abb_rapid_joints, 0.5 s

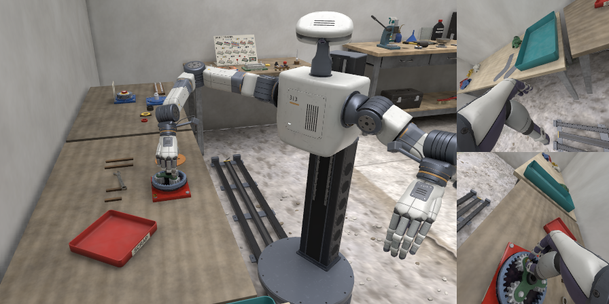R joints 107 73 -120 109 -75 41 156, 503 -295 83, 0 0 -100, 63 77 0, 0, tips 15 36 124, 16 57 126, 6 44 74, -10 41 66, -22 39 60. L joints -16 65 46 122 72 -89 12, 409 473 188, 0 0 -100, -100 0 0, 96, tips 15 12 123, 21 -106 124, 4 -106 125, -13 -107 122, -28 -104 102. Torso joints 611. Base. Camera 1121 652 705, -62 -65 -44, -72 69 -1
T_ROB_R: MoveAbsJ [107.2,73.3,-119.8,109.4,-75.4,41.0,156.2], vmax, fine, tool0;
T_ROB_R: g_MoveTo 0.0;
T_ROB_R: Set_thumb [15.3,35.7,124.0];
T_ROB_R: Set_index [16.1,56.9,125.6];
T_ROB_R: Set_middle [6.2,43.6,74.3];
T_ROB_R: Set_ring [-9.7,40.5,66.0];
T_ROB_R: Set_little [-21.7,38.7,59.9];
T_ROB_L: MoveAbsJ [-16.3,64.5,45.8,121.9,72.0,-89.4,12.4], vmax, fine, tool0;
T_ROB_L: g_MoveTo 96.0;
T_ROB_L: Set_thumb [15.0,12.0,123.1];
T_ROB_L: Set_index [21.1,-105.6,124.2];
T_ROB_L: Set_middle [4.0,-106.2,125.3];
T_ROB_L: Set_ring [-12.6,-106.9,121.5];
T_ROB_L: Set_little [-28.1,-104.4,102.2];
Set_torso [611.2];
Set_base [0.0,0.0,0.0];

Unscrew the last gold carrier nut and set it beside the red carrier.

T_ROB_R: MoveAbsJ [99.7,67.2,-112.7,97.1,-54.0,55.6,115.6], vmax, fine, tool0;
T_ROB_R: g_MoveTo 0.5;
T_ROB_R: Set_thumb [15.4,42.1,122.0];
T_ROB_R: Set_index [17.0,49.7,123.1];
T_ROB_R: Set_middle [6.2,43.7,69.9];
T_ROB_R: Set_ring [-9.7,40.5,62.1];
T_ROB_R: Set_little [-20.7,39.0,55.8];
T_ROB_L: MoveAbsJ [-16.2,64.8,45.5,121.8,72.0,-89.3,12.6], vmax, fine, tool0;
Set_base [0.1,0.1,0.0];
